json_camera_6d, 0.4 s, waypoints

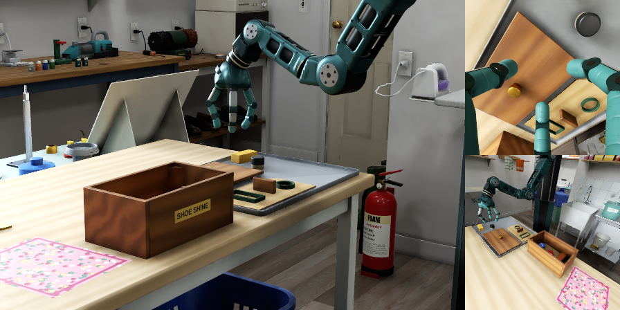R -2 -79 1976, -3 98 20, 89 12 -45, 63, tips 0 -40 153, 34 20 153, -34 20 152. Base. Camera 512, 1 -97 -23
{"arm": {"position": [-0.002, -0.079, 1.976], "rotation": [0.461, -0.165, 0.872, 0.887, 0.119, -0.446], "gripper": 0.063, "thumb": [0.000, -0.040, 0.153], "index": [0.034, 0.020, 0.153], "middle": [-0.034, 0.020, 0.152]}, "base": [0.000, 0.000, 0.000]}

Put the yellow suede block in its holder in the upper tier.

{"arm": {"position": [0.034, -0.072, 2.090], "rotation": [0.686, -0.166, 0.709, 0.728, 0.164, -0.666], "gripper": 0.063, "thumb": [0.000, -0.040, 0.153], "index": [0.035, 0.020, 0.153], "middle": [-0.034, 0.019, 0.152]}, "base": [0.000, 0.000, 0.000]}
